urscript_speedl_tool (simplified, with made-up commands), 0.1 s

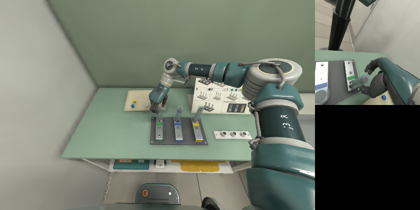R 10 458 358, -1 100 0, -69 -1 -73, 40, tips 15 19 124, 24 74 125, 6 74 125, -10 40 65, -21 40 59. Base. Camera 1478, 0 77 64, 100 0 0

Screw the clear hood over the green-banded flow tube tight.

speedl(in_tool([-0.003, -0.003, -0.002, -0.05, 0.01, -1.95]), a=5)
rq_move(149)
set_thumb([0.000, 0.000, 0.000])
set_index([0.000, 0.000, 0.000])
set_middle([0.000, 0.000, 0.000])
set_ring([0.000, 0.000, 0.000])
set_little([0.003, -0.010, 0.013])
set_base([0.000, 0.000, 0.00])
